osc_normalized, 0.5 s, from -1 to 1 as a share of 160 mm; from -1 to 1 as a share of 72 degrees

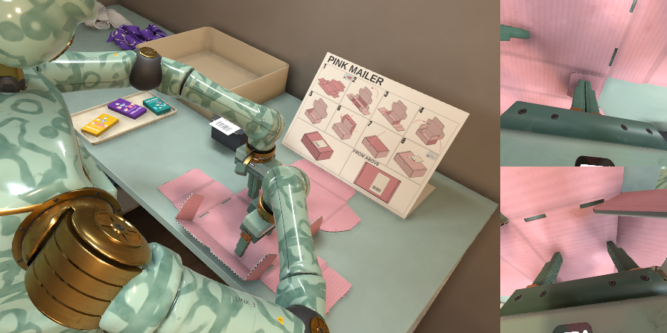R 469 -103 17, -4 26 -97, -99 -14 0, 84. L 561 15 24, -1 1 -100, -13 99 1, 0. Base. Camera 9 -545 733, 54 57 -62, 78 -62 10

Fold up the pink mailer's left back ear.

[0.000, 0.000, 0.000, 0.000, 0.000, 0.000, -0.53, 0.013, -0.011, 0.127, -0.004, 0.052, 0.001, 0.91, 0.000, 0.000, 0.000]
